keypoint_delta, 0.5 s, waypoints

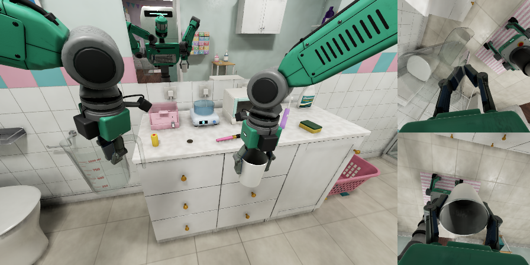R 143 303 317, 0 100 0, 99 0 14, 66. L -196 239 285, -19 97 12, 84 23 -48, 6. Base. Head -8 31. Camera 560, 0 52 85, 100 0 0

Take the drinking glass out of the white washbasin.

R500501501509499500490499498 L500501500495498504504501498 B623411417
